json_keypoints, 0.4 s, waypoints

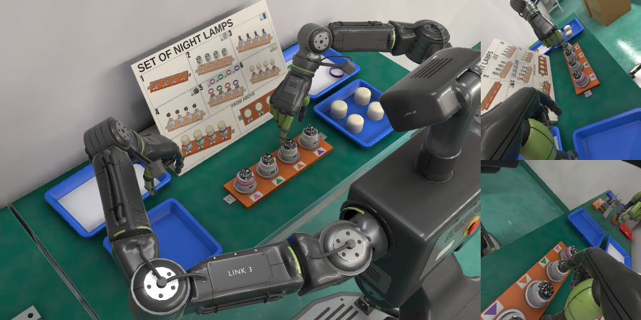R 407 -44 108, 0 0 -100, -26 96 0, 50, tips 15 3 125, 15 92 126, 6 44 74, -10 40 66, -21 39 59. L 431 313 171, -1 -1 -100, -17 98 0, 40, tips 15 -9 124, 15 -84 125, 7 -43 74, -10 -40 66, -22 -39 59. Base. Camera -256 712 1106, 50 -44 -75, -66 -75 0
{"right": {"points": [407.8, -44.4, 228.3, 416.6, -78.1, 108.2, 398.1, -10.5, 108.3], "thumb": [15.3, 2.6, 124.7], "index": [15.0, 91.7, 125.7], "middle": [6.2, 43.6, 74.1], "ring": [-9.5, 40.0, 65.6], "little": [-21.5, 38.9, 59.4]}, "left": {"points": [433.1, 313.6, 291.3, 426.3, 342.2, 171.2, 436.7, 283.5, 171.4], "thumb": [15.0, -9.0, 124.4], "index": [15.2, -83.9, 125.1], "middle": [6.6, -43.4, 74.5], "ring": [-9.9, -39.9, 65.7], "little": [-21.6, -38.8, 59.5]}, "base": [0.0, 0.0, 0.000]}

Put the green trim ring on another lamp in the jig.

{"right": {"points": [430.7, -207.6, 216.1, 425.7, -241.9, 96.1, 434.0, -172.7, 96.2], "thumb": [15.0, 2.4, 124.7], "index": [15.0, 91.6, 125.7], "middle": [6.2, 43.6, 73.8], "ring": [-9.5, 40.0, 65.7], "little": [-21.1, 39.4, 59.0]}, "left": {"points": [433.1, 313.1, 291.0, 426.1, 341.8, 171.0, 436.4, 283.4, 171.1], "thumb": [14.9, -8.5, 124.4], "index": [15.3, -84.1, 125.0], "middle": [6.6, -43.4, 74.6], "ring": [-9.9, -39.9, 65.8], "little": [-21.4, -38.9, 59.3]}}
